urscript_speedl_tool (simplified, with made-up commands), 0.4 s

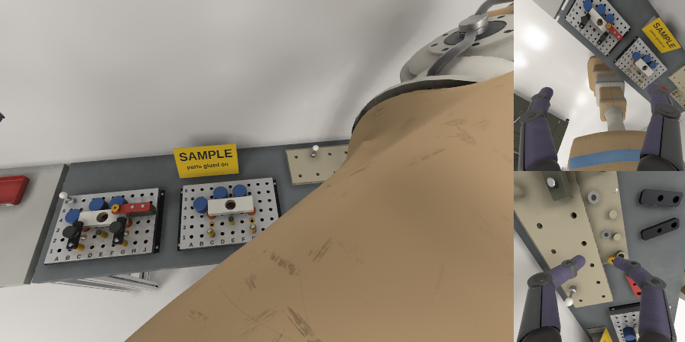R 325 612 369, -4 100 0, -20 0 -98, 38, tips 0 -28 146, 0 27 146. L -346 196 129, 0 100 0, 66 0 75, 126, tips 0 75 146, 0 -74 147. Base. Head -49 60. Camera 723, 0 87 50, 100 0 0

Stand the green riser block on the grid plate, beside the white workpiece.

right: speedl(in_tool([0.208, -0.123, -0.002, -0.01, 0.06, -0.48]), a=5)
right: rq_move(177)
right: set_thumb([0.000, 0.000, 0.000])
right: set_index([0.000, 0.000, 0.000])
left: speedl(in_tool([0.000, 0.000, 0.000, 0.00, 0.00, 0.00]), a=5)
left: rq_move(0)
left: set_thumb([0.000, 0.000, 0.000])
left: set_index([0.000, 0.000, 0.000])
set_base([0.000, 0.000, 0.000])
set_head([0.00, 0.00])
